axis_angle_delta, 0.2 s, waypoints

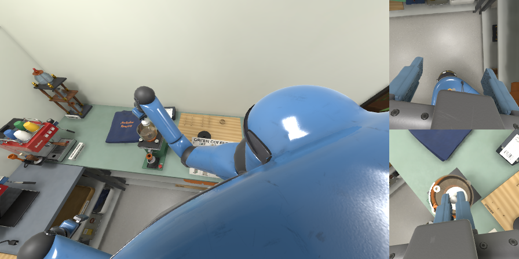R 618 -108 1214, 46 12 -88, 27 -96 2, 11. L 376 387 1038, 29 18 -94, 50 -86 -1, 94. Base. Head -38 55. Camera 87 -44 1746, 45 -35 -82, -62 -79 0

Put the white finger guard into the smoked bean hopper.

right position: -0.1 1.1 -1.2; rotation: 0.91 -0.37 0.16 0.5; gripper: 0.7
left position: 0.0 0.0 -0.1; rotation: -0.32 0.73 -0.60 0.7
base: 0.0 0.0 0.0
head: 0.5 0.1
